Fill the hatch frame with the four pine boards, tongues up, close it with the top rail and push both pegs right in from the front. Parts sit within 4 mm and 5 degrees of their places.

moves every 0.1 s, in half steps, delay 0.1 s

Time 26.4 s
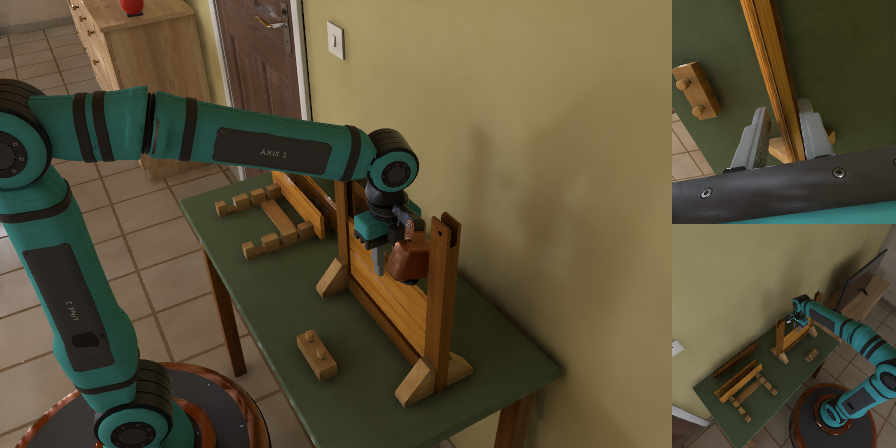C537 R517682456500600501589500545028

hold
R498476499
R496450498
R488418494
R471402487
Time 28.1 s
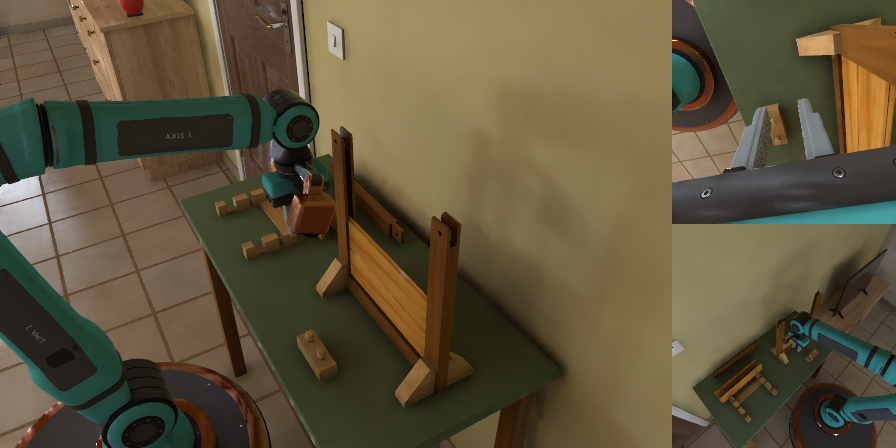C537 R475671476501600500589500545028

R442524632
R449524636
R461526639
R471526640
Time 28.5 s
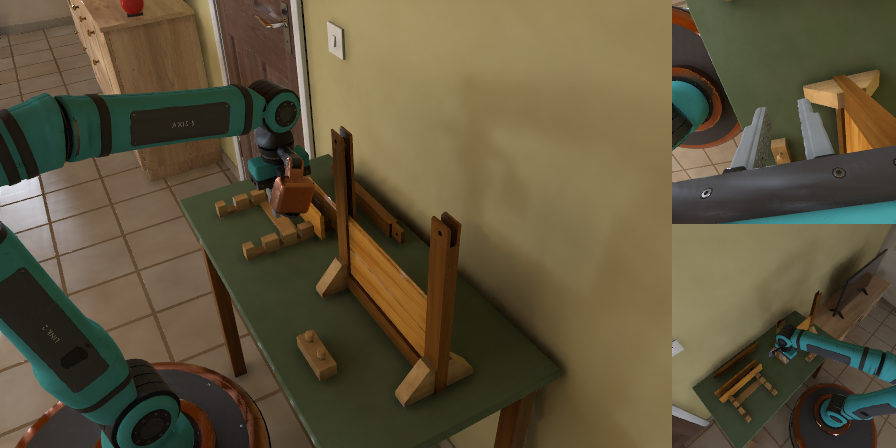C537 R467675497501600500589500545028

R484530642
R493530642
R499532643
R503532643
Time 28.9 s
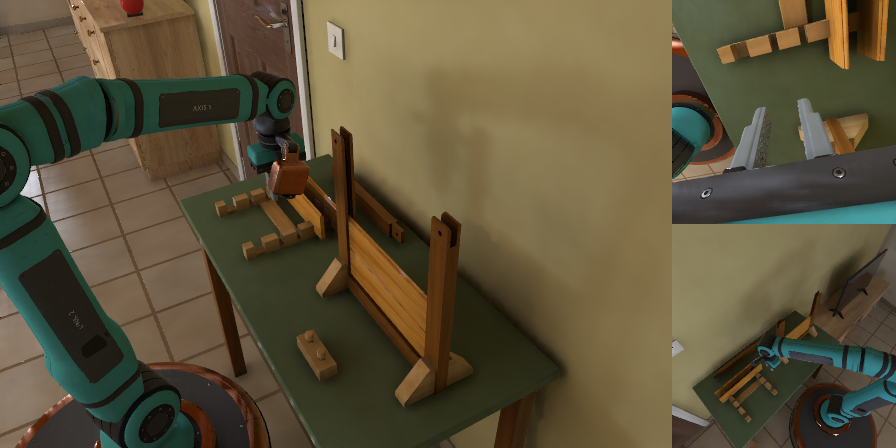C537 R464680519500600500589500545028

R505532644
R508532643
R509530637500500500500
R508528625
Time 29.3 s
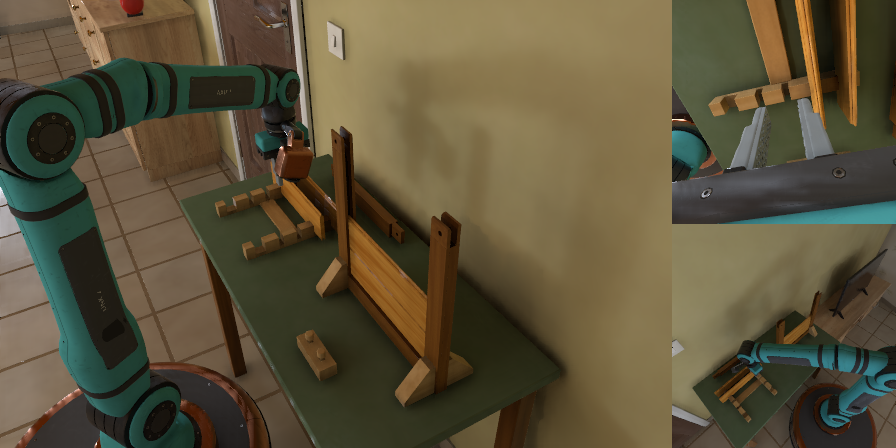C537 R465684539500600500589500545028

R505522599
R502516571
R502508539
hold
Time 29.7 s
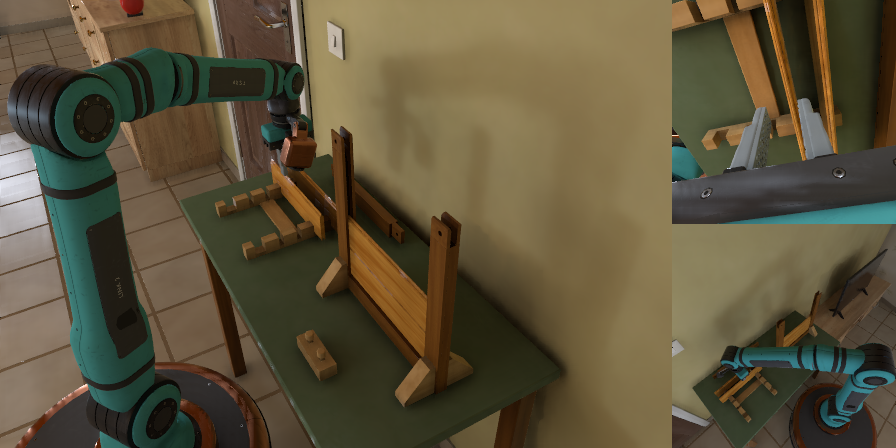C537 R466689558500600499589500545028

R499500506
hold
hold
hold
R498512499
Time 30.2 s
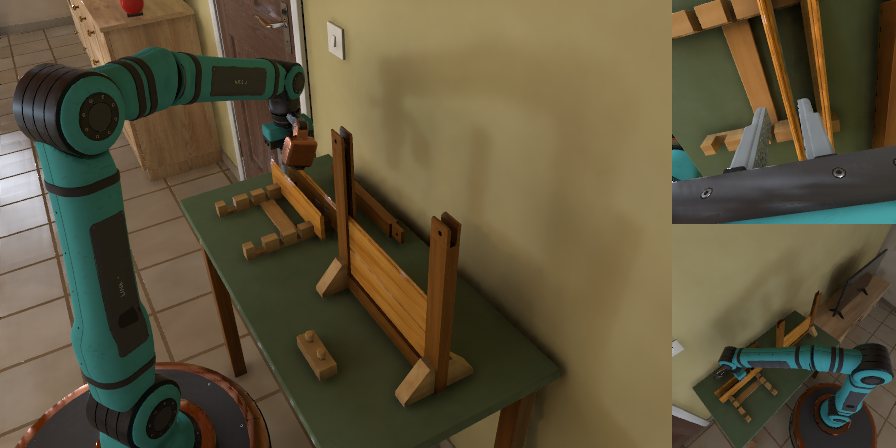C537 R466689559500600500589500545028

R498530499
R500550500
R500560500
R499566497502500501500
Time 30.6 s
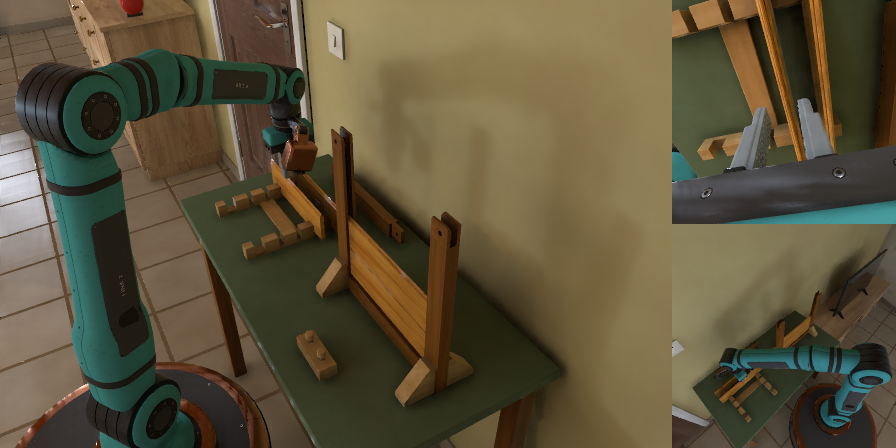C537 R466694559500600500589500545028

R499566497
R499556497
R499542497
R498522499
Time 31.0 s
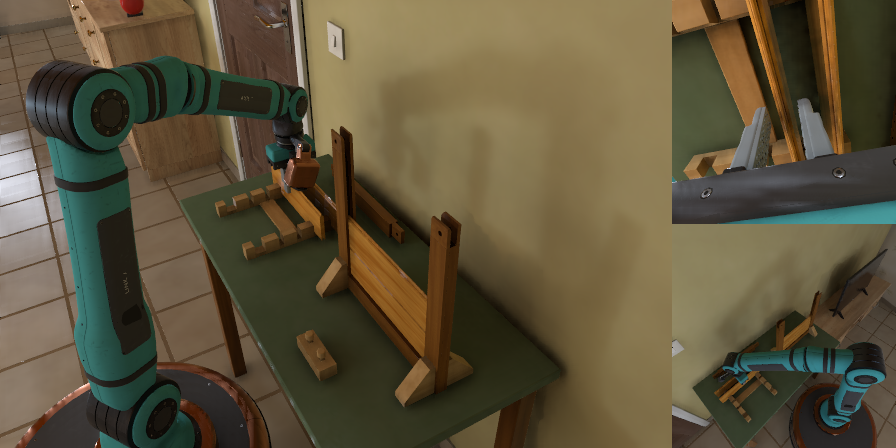C537 R467704559499600500589500545028

hold
hold
R498498499501498498472
hold
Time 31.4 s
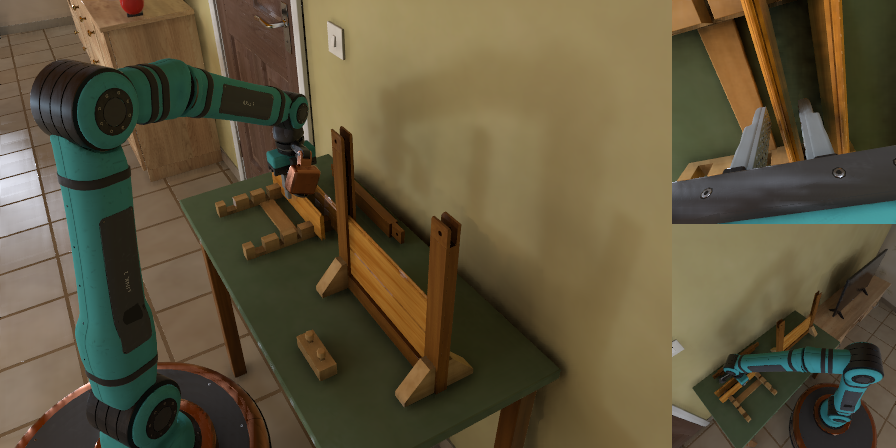C537 R467708559500600500589500545028

hold
R499498497500500500500
hold
hold
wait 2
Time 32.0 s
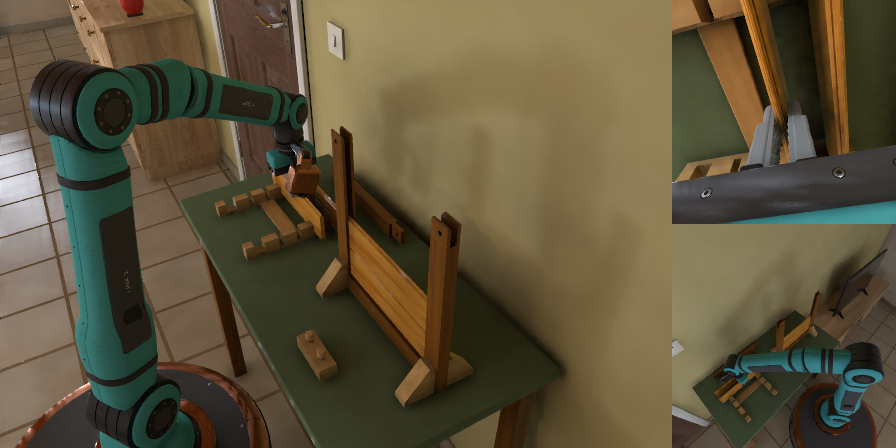C537 R467708559500600500589500546009

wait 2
R499474497
R499446497
R500408496
R502380492
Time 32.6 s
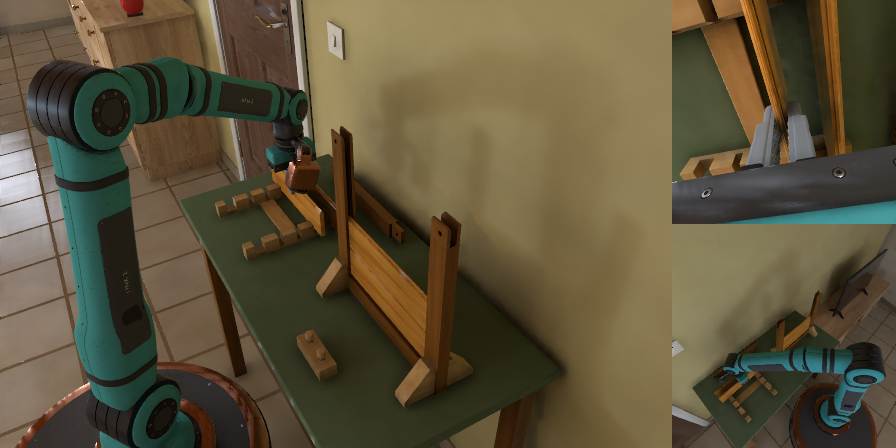C537 R467703559500600500589500546009

R507362483
R511356474
R514354464
R517354459
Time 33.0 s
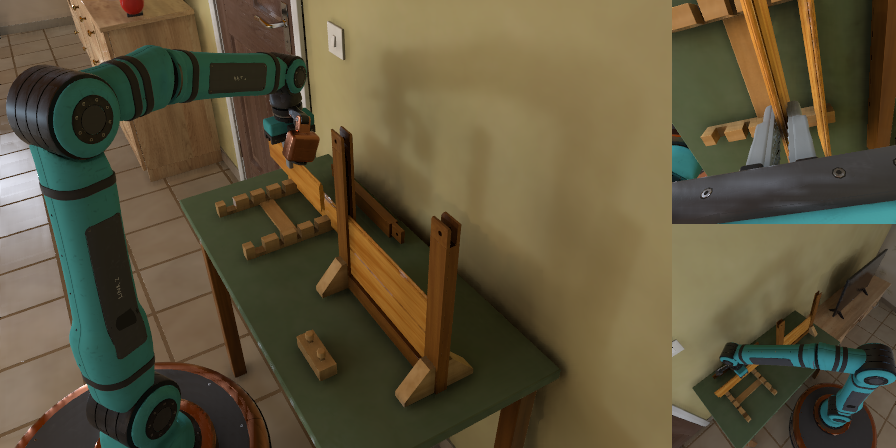C537 R468682557500600501589500546009

R519354456
R520356454
R520356454
R520356454
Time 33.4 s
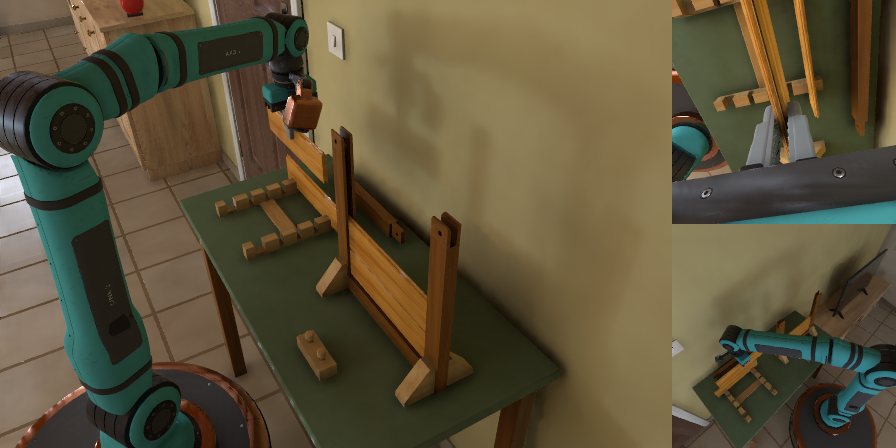C537 R471659550500600501589500546009

R520356454
R520356454
R521356452
R521358452
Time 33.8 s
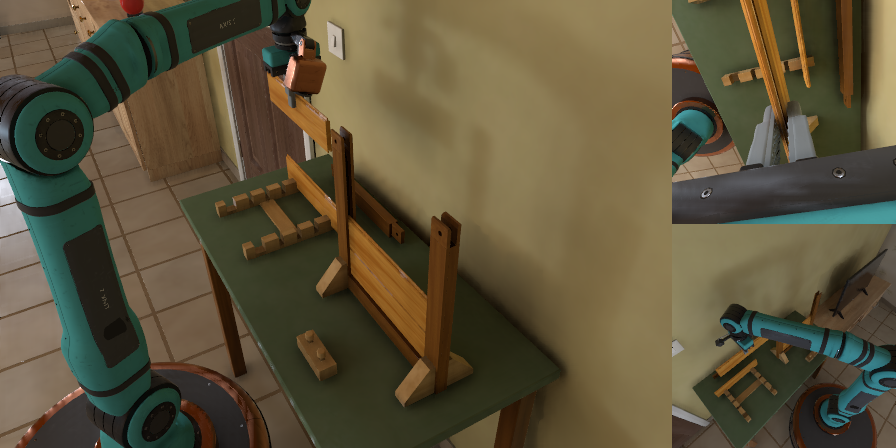C537 R475636543500600501589500546009

R523362447
R528370438
R537394416
R549424394
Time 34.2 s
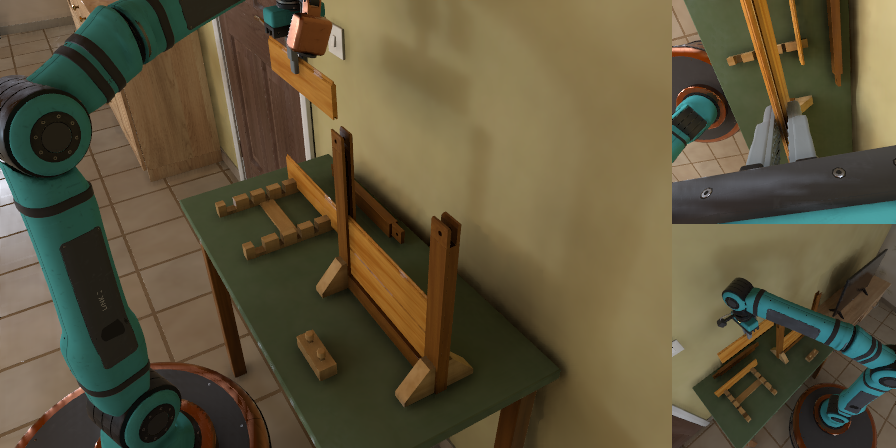C537 R479614534500600501589500546009

R556456376
R561476367
R561490363
R561496363
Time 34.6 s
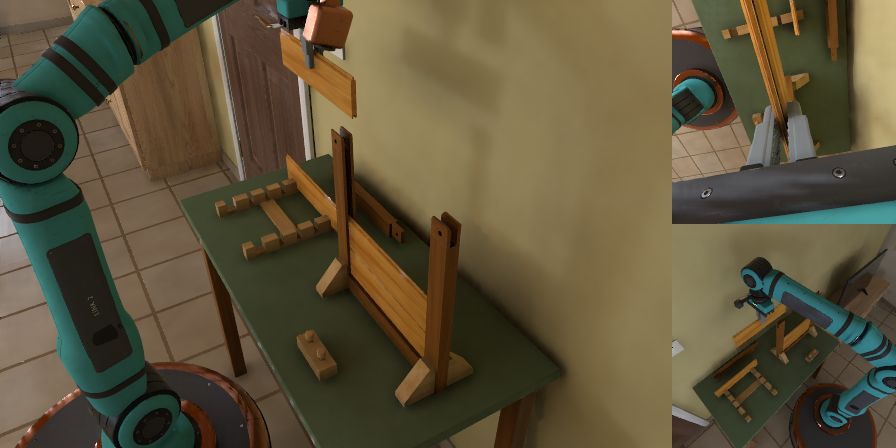C537 R488607515499600501589500546009

R562498361498502499500
R562498361
R564500362
R563500362
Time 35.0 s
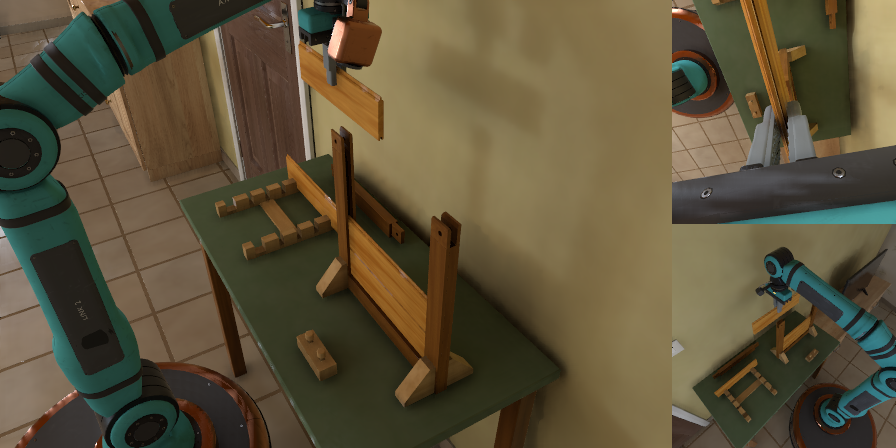C537 R499607493499600501589500546009

R563506362
R562514363
R560524371
R554532384
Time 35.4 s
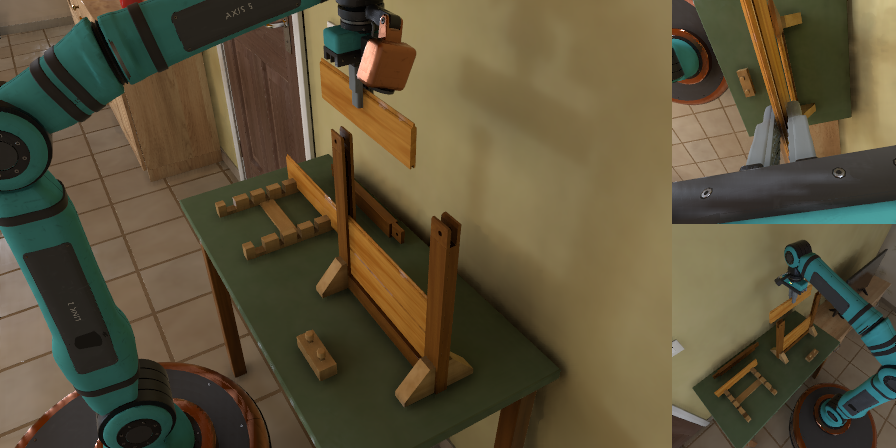C537 R509608471499600501589500546009

R542534407
R531528433
R516518461
hold
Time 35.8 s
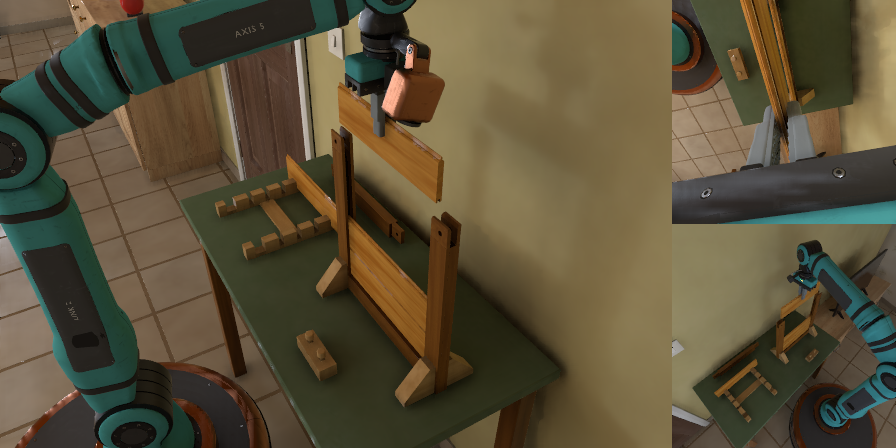C537 R516613457499600501589500545009

hold
hold
hold
R498506499
R498516499
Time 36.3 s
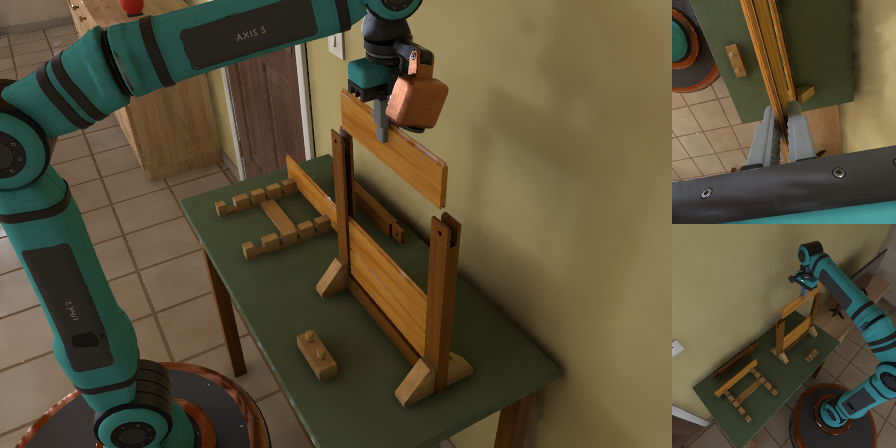C537 R517614456500600500589500545009

R498526499
R498534499
R497548501
R497560501
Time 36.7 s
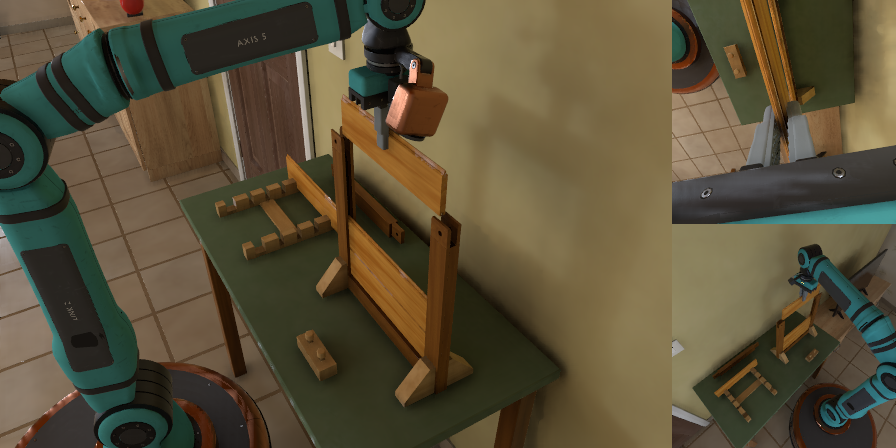C537 R517618456500600500589500545009

R498572499
R498580499
R498594499
R498606499
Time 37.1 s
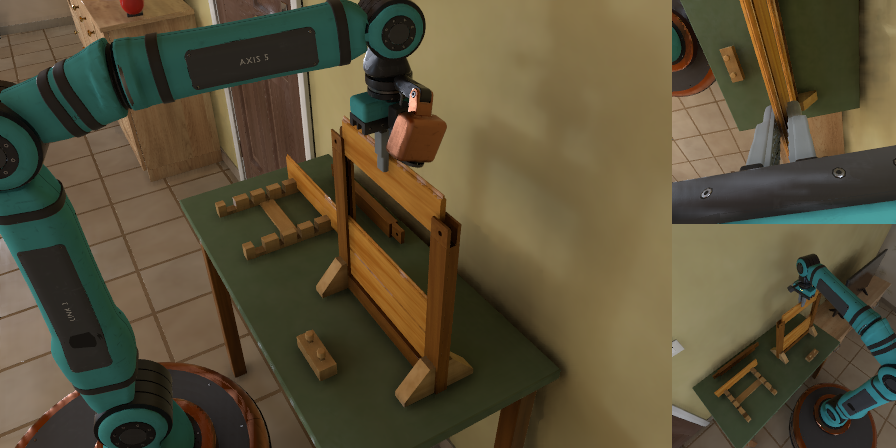C537 R517629456499600500589500545009

R498618499
R498624499
R497616501
R497598501
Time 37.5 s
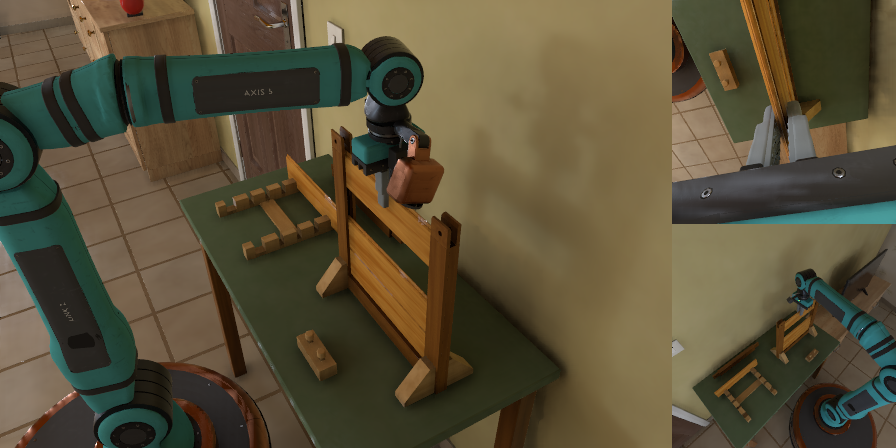C537 R517645456500600501589500546009

R497570501
R498548499
R498532499
R498524499
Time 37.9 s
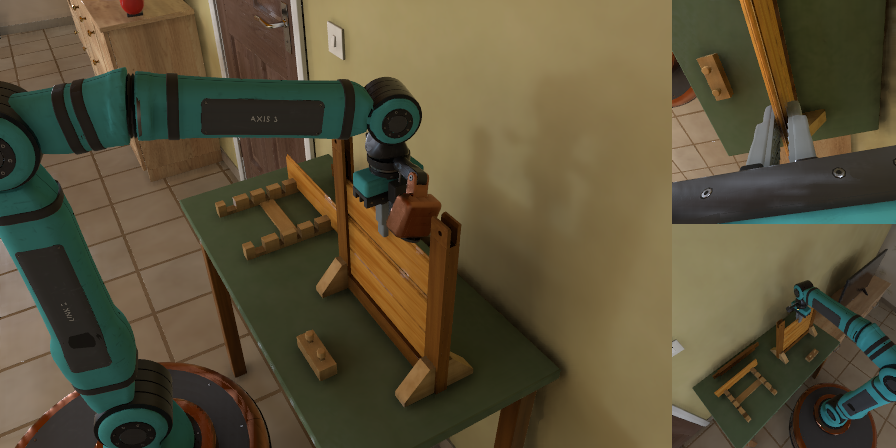C537 R517661456500600501589500546009

R498516499
R498506499
hold
hold
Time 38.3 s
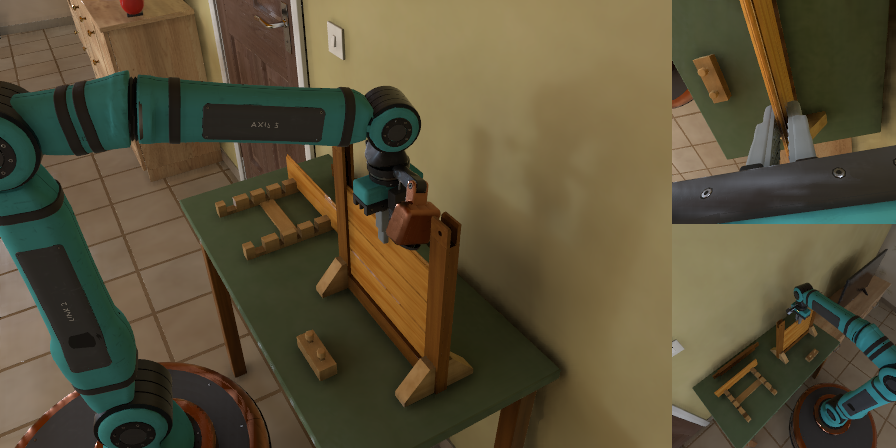C537 R517664456500600501589500545009

R498504499500498500519
R498502499
R498496499
hold
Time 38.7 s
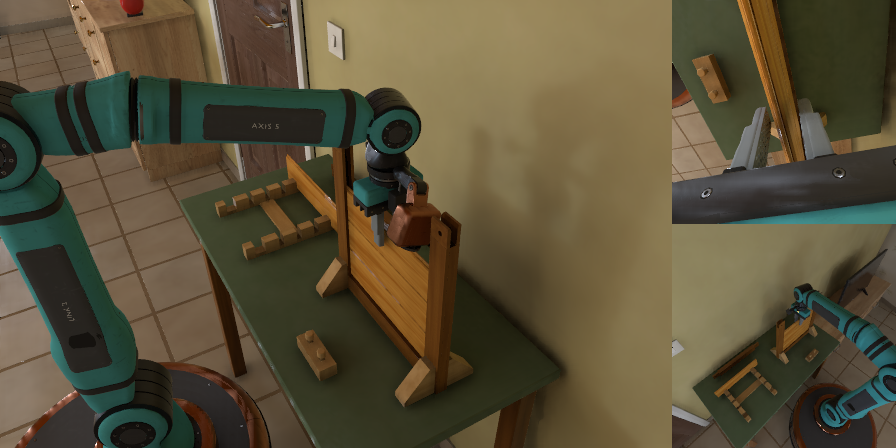C537 R517665456500600501589500546028

R498492499
hold
hold
hold
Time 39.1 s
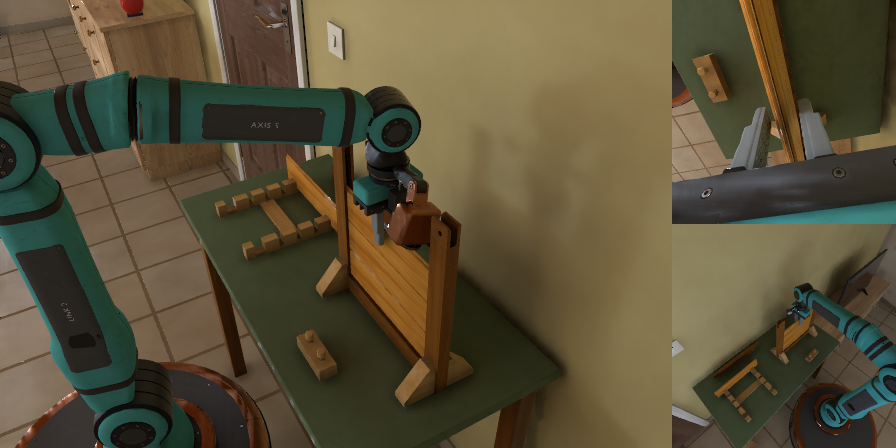C537 R517664456500600501589500546028

R497476501
R494452499
R485420494
R471404487
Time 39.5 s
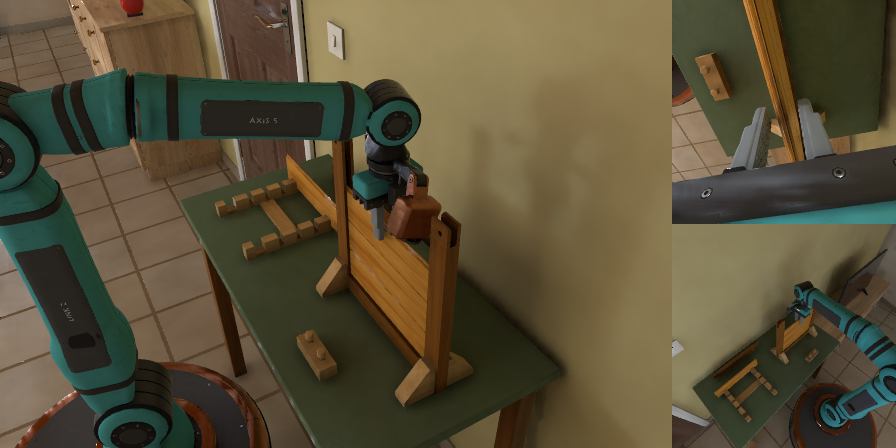C537 R517661456500600501589500546028

R439418475
R406448464
R378478470
R369500488
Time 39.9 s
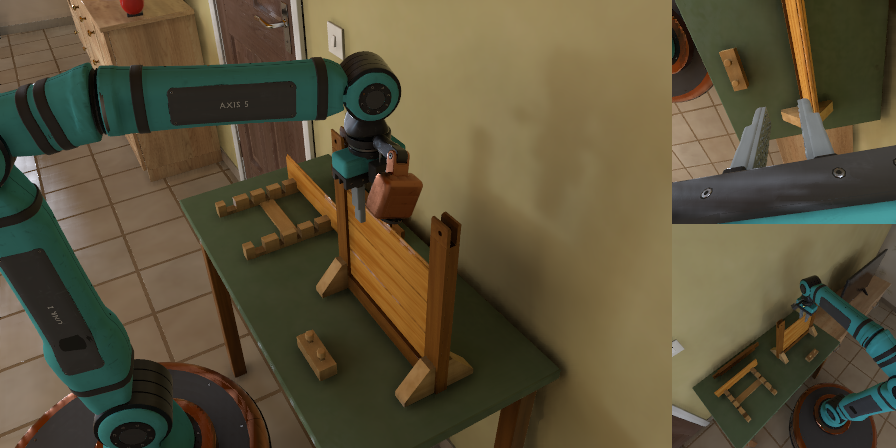C537 R506648452500600501589499546028

R378516526
R391528560
R410534590
R423538609
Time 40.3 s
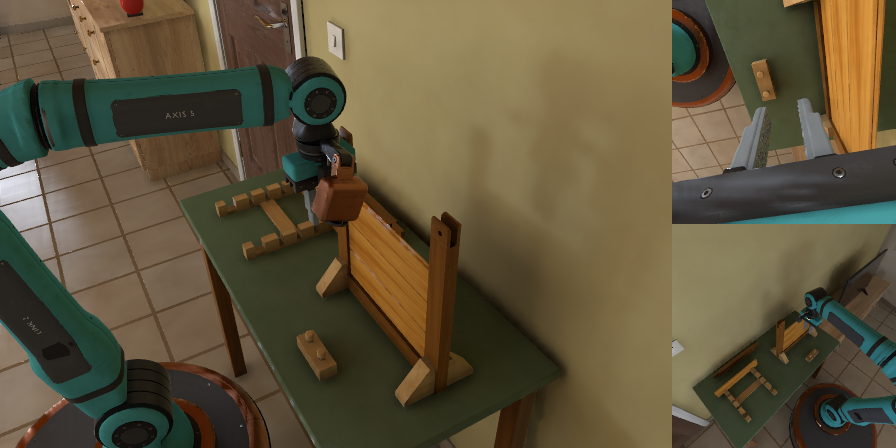C537 R487651456500600500589499546028

R429540619
R432540622
R434540623
R437538625
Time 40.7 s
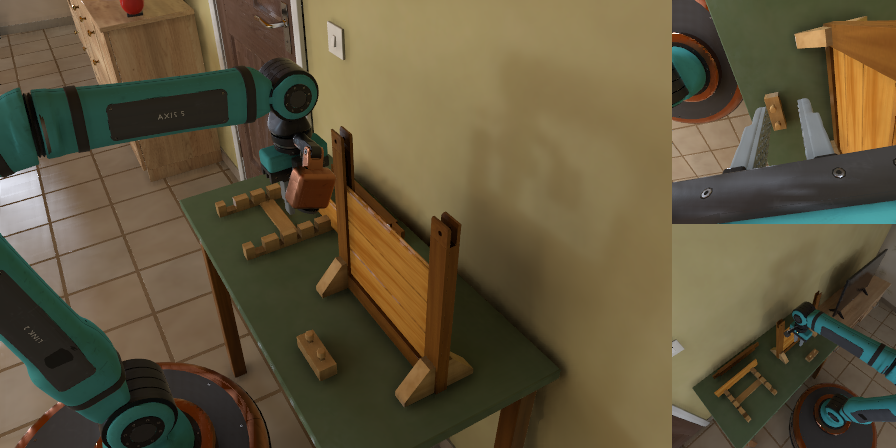C537 R477657472500600500589500546028

R443540626
R452542631
R465544633502500501500
R477546635
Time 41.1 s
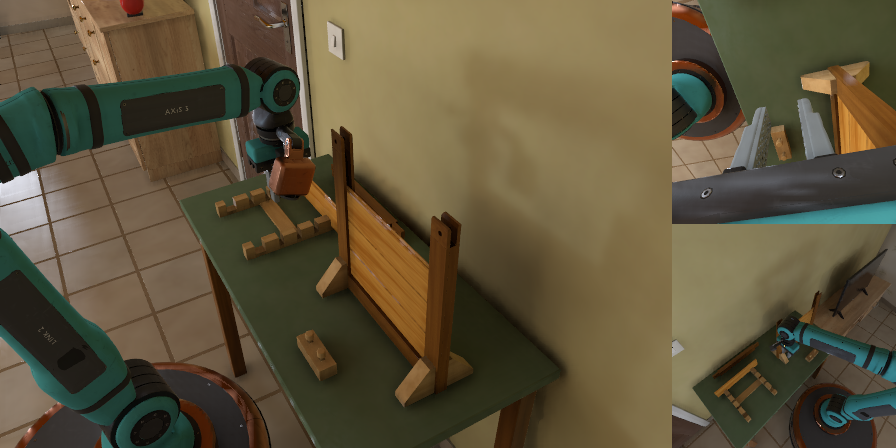C537 R468664495500600500589500546028

R492546636
R503546637
R515546636
R522546635
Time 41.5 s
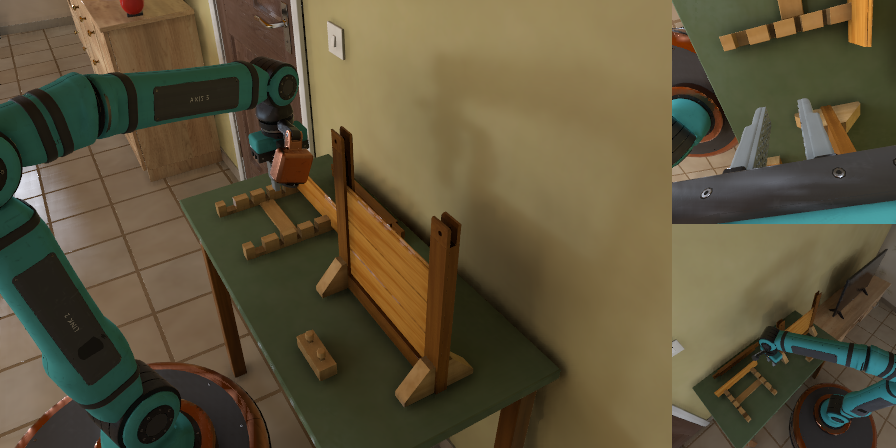C537 R467672516500600500589500546028

R526546635
R527548634
R529548635
R528546632
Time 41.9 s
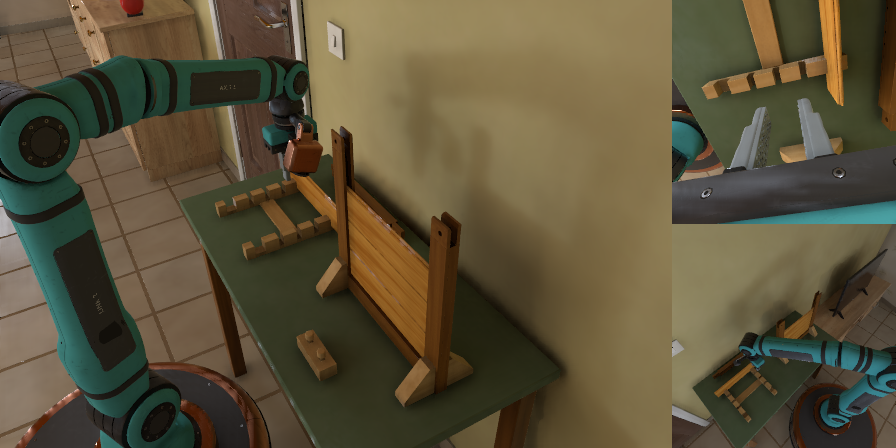C537 R470679535500600500589500546028

R527544627
R525540617
R519532593
R514522568
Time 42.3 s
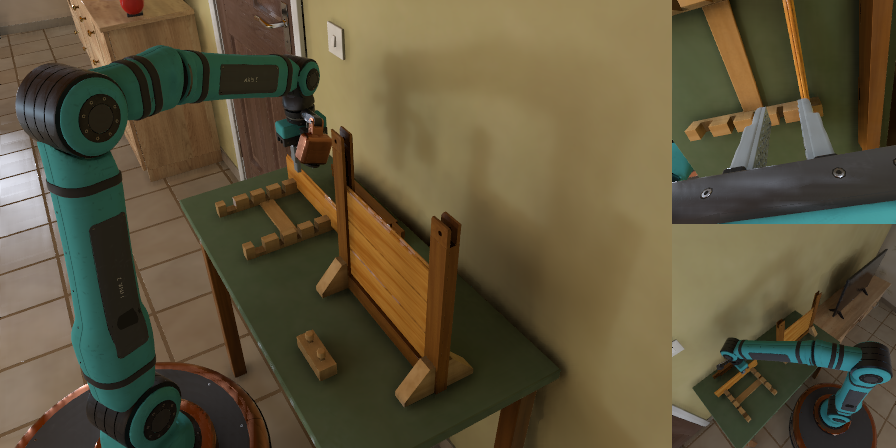C537 R475686555500600500589500546028

R507512538
hold
hold
hold
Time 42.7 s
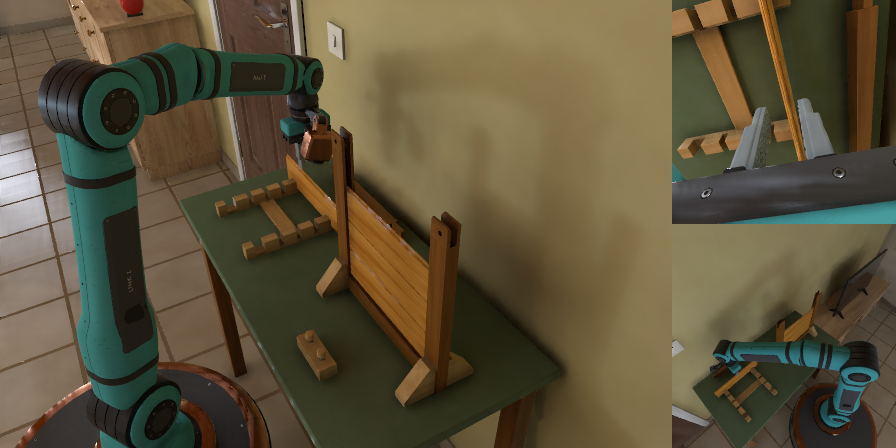C537 R477689564500600500589500546028

hold
R498512499
R498530499500502500500
R498550499
R501562498
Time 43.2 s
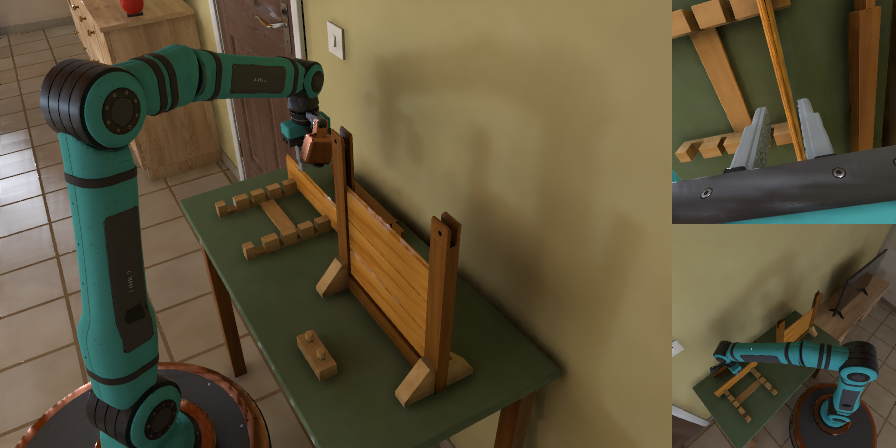C537 R477691564500600500589500546028

R501566498
R501566498
R498556499
R498540499
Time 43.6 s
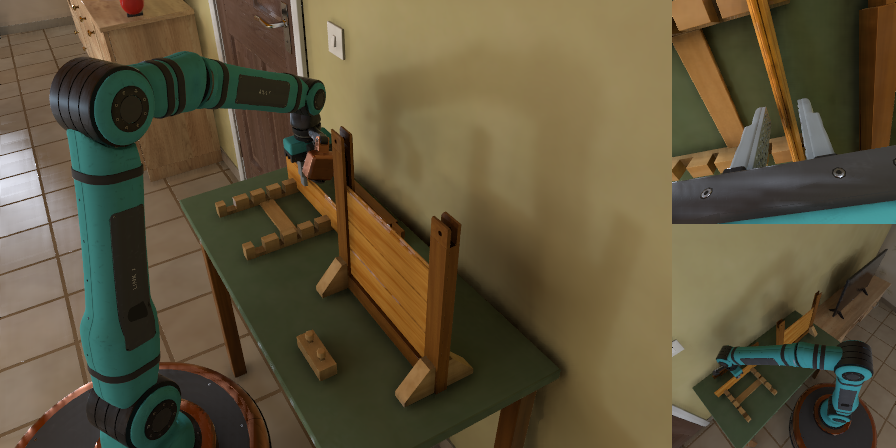C537 R477703565500600500589500545028

R499522497
hold
hold
R498498499498500499472
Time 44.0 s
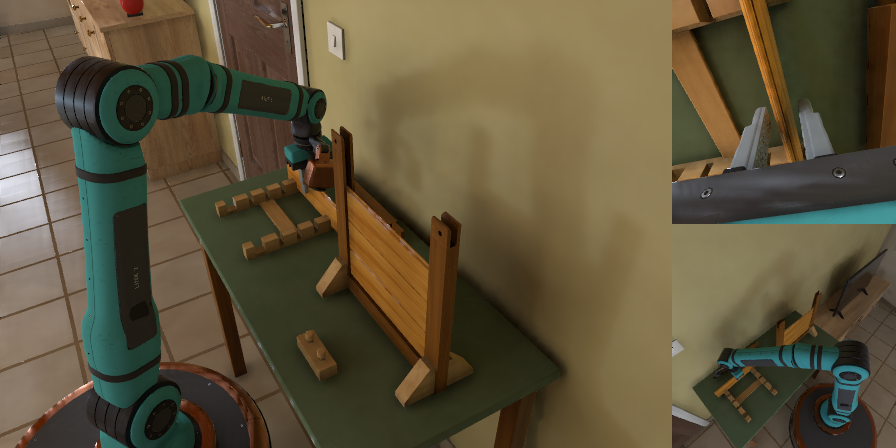C537 R477707564500600500589500545028

R498498499
hold
hold
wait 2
R498474499
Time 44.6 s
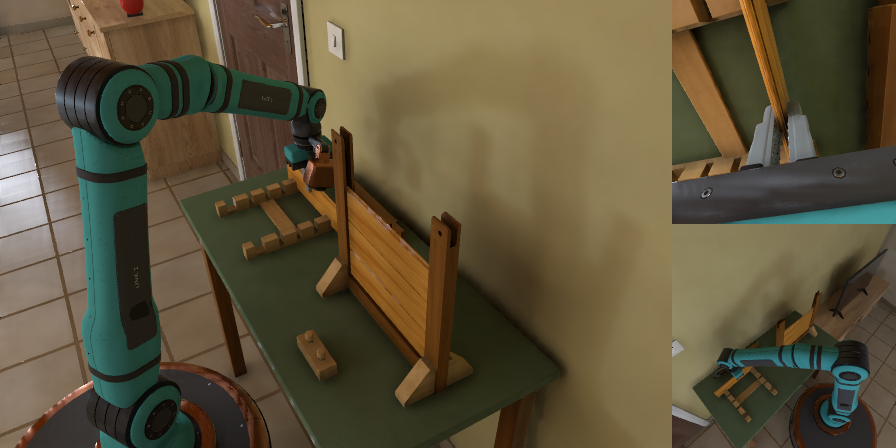C537 R477708565500600500589500545009

R499448497
R500408496
R502380487
R506364474
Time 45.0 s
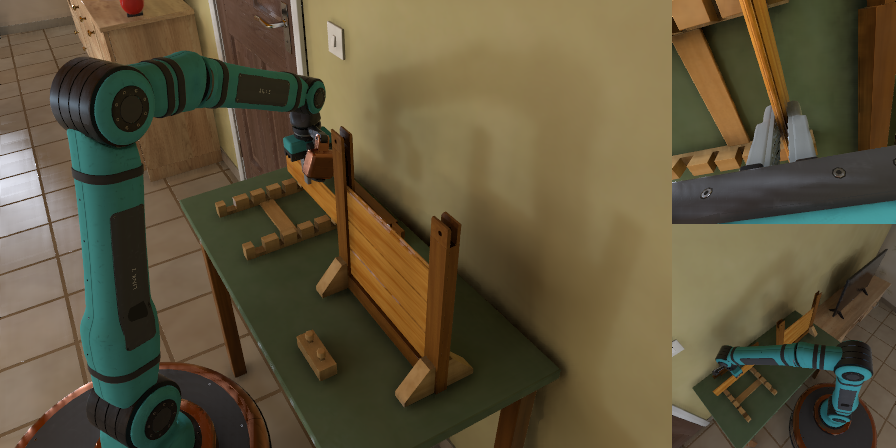C537 R477699564500600499589500545009

R512360459
R519362445
R522364435
R523366429
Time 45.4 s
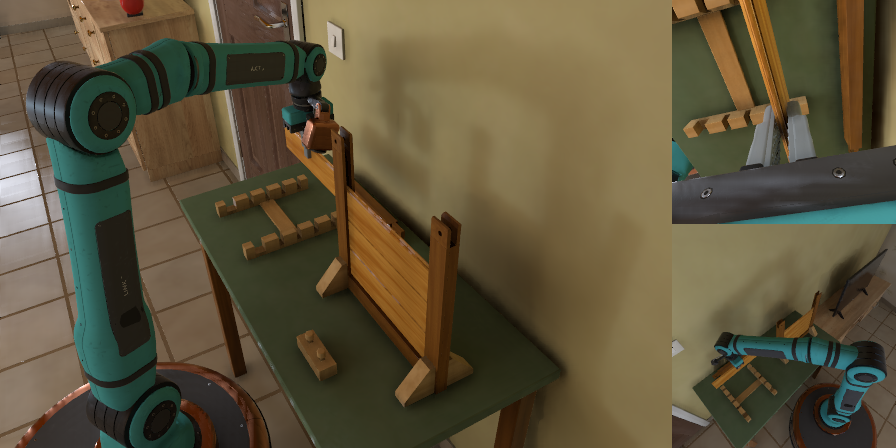C537 R479680559500600500589500545009

R524366427
R524368427
R526368428
R524368427
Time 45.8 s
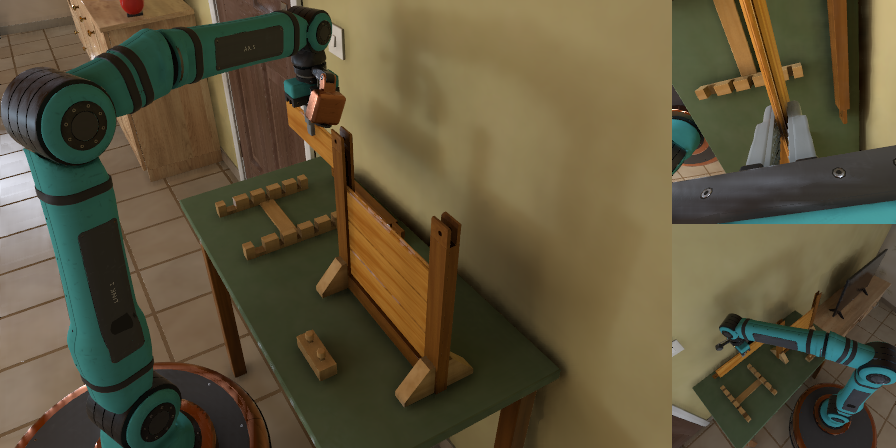C537 R483658548500600500589500545009

R524368427
R524368427
R524368427501500498500
R525370425
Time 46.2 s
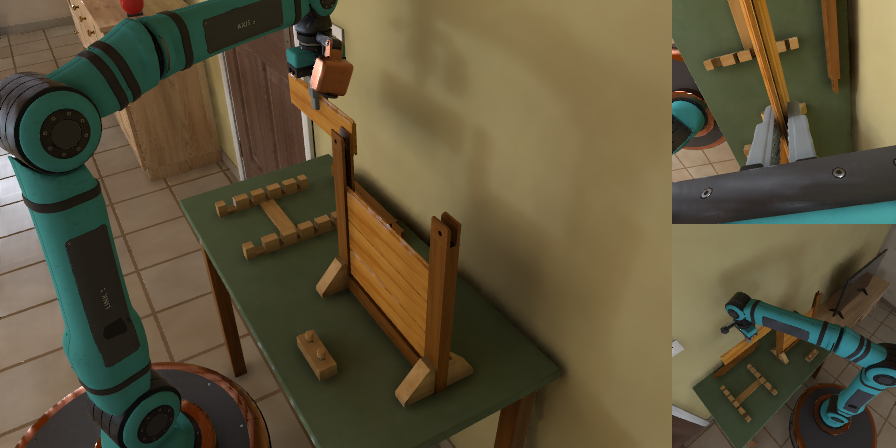C537 R488635535500600500589500545009

R527372422
R531386408
R536408395
R542438378
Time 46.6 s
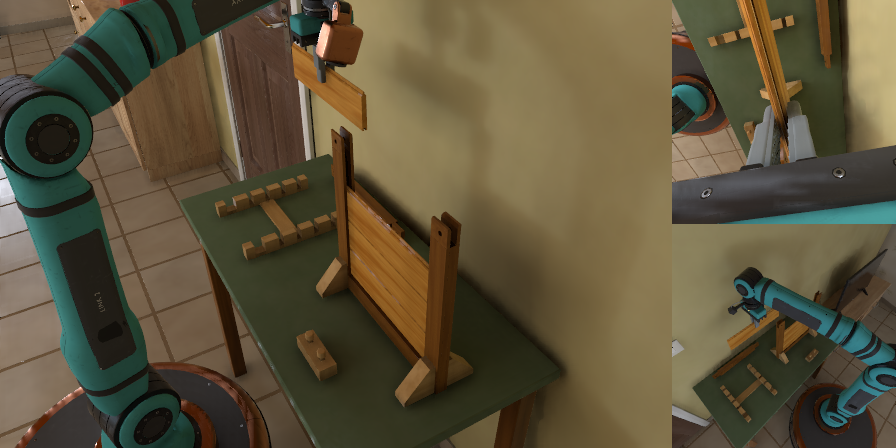C537 R493615522501600500589499546009

R546464366
R548482358
R549492357
R549498357
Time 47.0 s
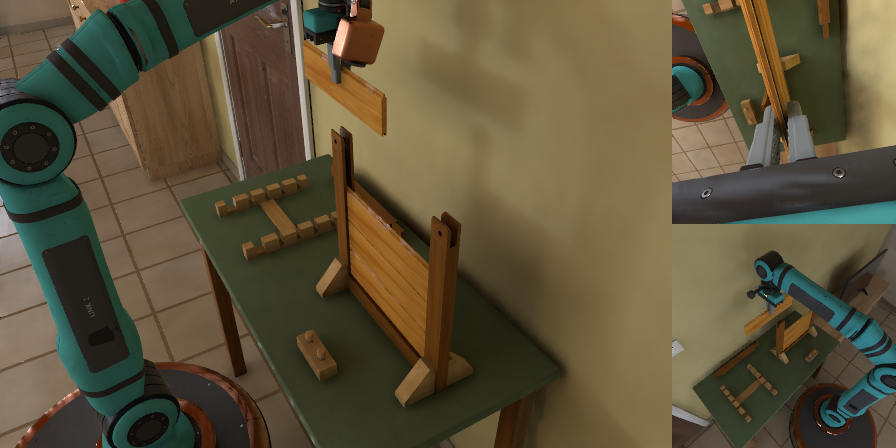C537 R500609501500600501589499546009

R549500357
R549502357
R549508357
R548516363
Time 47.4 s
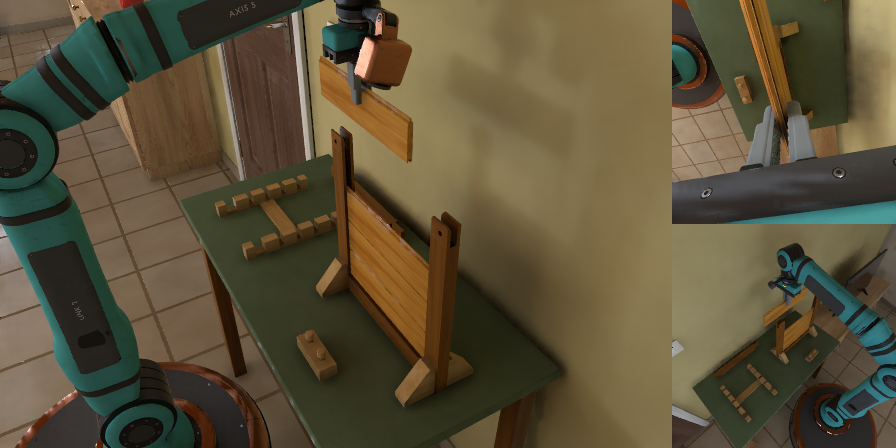C537 R509609478500600501589499546009

R543522374
R534520398
R524518427
R513512457
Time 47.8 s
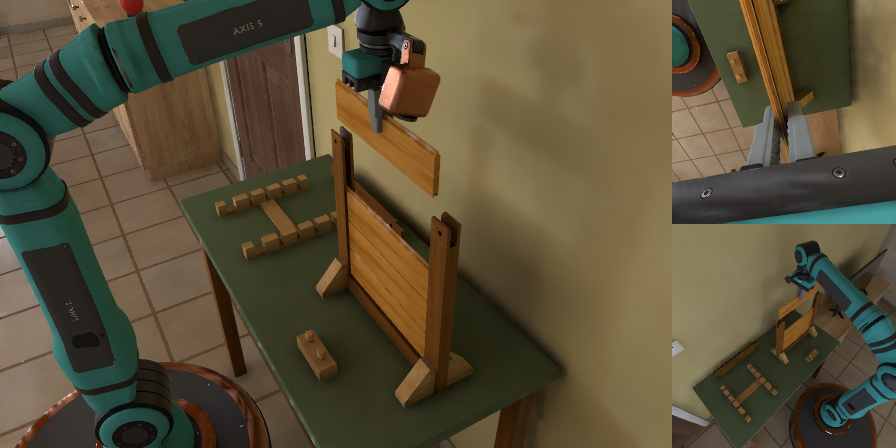C537 R515612459500600501589499545009

hold
hold
hold
hold
R498506499499500502500
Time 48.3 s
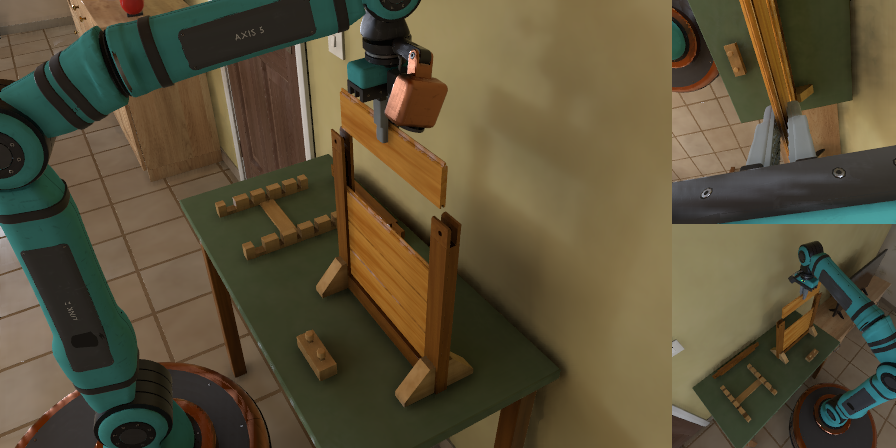C537 R517614455501600500589499545009

R498514499
R498524499
R498530499
R498540499
